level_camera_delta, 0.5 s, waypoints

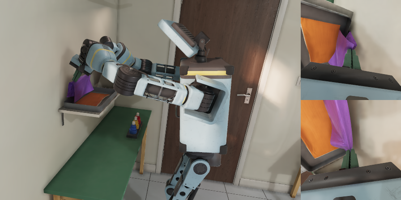R -343 297 1287, -50 86 14, -86 -51 6, 2. L -370 297 1105, -48 84 26, -87 -50 1, 2. Base. Camera 804, 3 33 95, 100 -9 0

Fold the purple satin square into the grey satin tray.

R510518498508500498502 L510518498500500500498 B500500500
